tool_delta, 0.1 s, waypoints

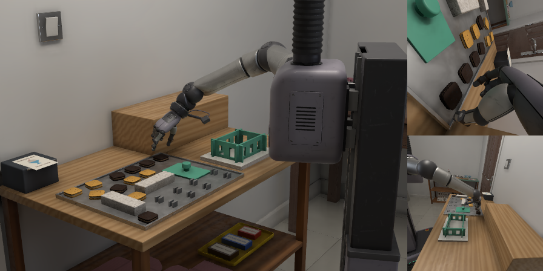R -144 566 1706, -28 93 24, -67 -1 -74, 36, tips 12 5 105, 12 72 105, 5 37 62, -9 34 55. Base. Camera 1421, 0 30 95, 100 1 0

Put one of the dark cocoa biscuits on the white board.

R505500512500501499487t501508500i500492500m500499501r500500499 B500500500
